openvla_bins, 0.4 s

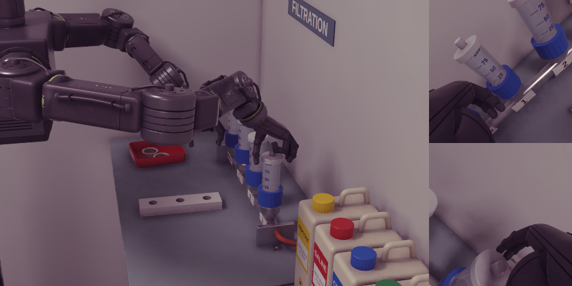R 134 35 1506, 0 91 41, 97 -9 21, 64, tips 12 1 104, 20 78 106, 6 77 106, -9 34 55, -18 33 49. L -25 -2 1761, 0 91 40, -98 7 -16, 60, tips 12 -2 104, 20 -75 105, 5 -75 105, -9 -34 55, -18 -33 50. Base. Camera 846, 0 -91 -41

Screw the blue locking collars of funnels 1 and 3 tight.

127 108 119 128 128 128 203 128 128 128 128 128 128 128 128 128 128 128 128 128 128 128 128 128 128 128 128 128 190 128 128 128 128 128 128 128 128 128 128 128 128 128 128 128 128 128 128
